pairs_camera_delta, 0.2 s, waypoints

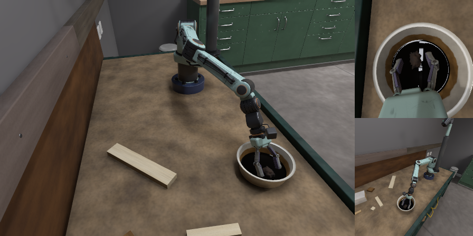R 278 153 671, 29 96 1, -91 28 -32, 56. Camera 1293, -4 -80 -60

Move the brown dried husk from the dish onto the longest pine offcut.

position x=+0 y=+0 z=+0 grip=-40
